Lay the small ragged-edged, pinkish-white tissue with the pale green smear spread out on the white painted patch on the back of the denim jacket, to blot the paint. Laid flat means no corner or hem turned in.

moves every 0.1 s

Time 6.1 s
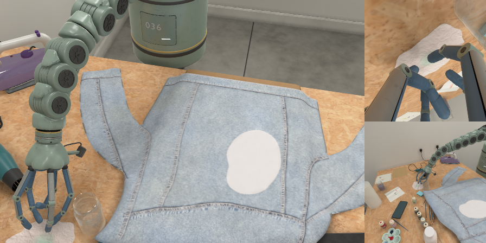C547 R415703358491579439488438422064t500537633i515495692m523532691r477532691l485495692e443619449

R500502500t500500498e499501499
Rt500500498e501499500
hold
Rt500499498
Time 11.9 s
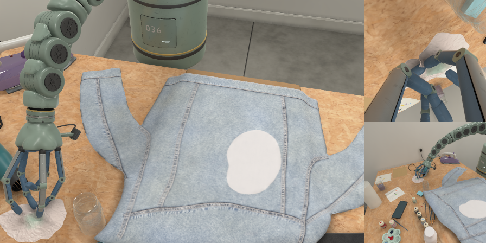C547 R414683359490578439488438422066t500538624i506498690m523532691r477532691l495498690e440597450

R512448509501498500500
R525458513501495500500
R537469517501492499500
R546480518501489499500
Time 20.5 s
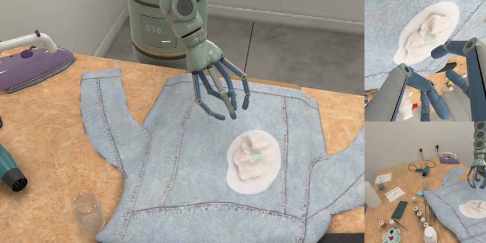C547 R527669421546578458558438448065t500538633i523492691m523532691r477532691l477492691e467566476

R488487511
R492492506t500500497
hold
Rt500500497
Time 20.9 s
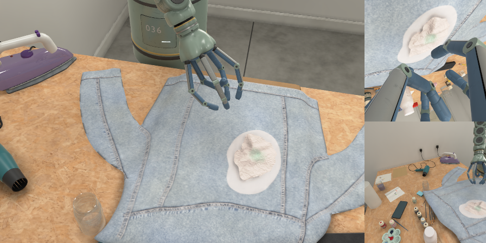C547 R524665424546579459559438448065t500538629i523492691m523532691r477532691l477492691e464562479

hold
Rt500500498
Rt500499498
hold
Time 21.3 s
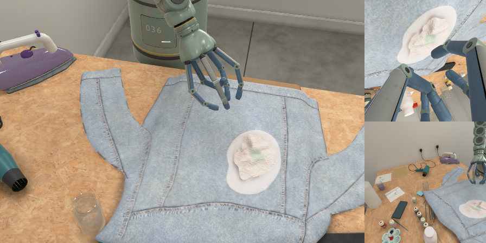C547 R524665424546579459559438448065t500537627i523492691m523532691r477532691l477492691e464562478

Rt500499498
Rt500500498
hold
Rt500500498
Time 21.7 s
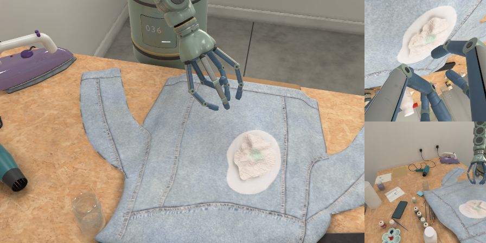C547 R524665424546579459559438448065t500537624i523492691m523532691r477532691l477492691e464562478

Rt500499498
hold
Rt500499498
Rt500499498
hold
Rt500499498
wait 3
Rt500499499
hold
hold
Rt500499499
hold
hold
Rt500499499
hold
Rt500499499
Rt500499499
hold
Rt500499499
Rt500499499
Rt500499499
done
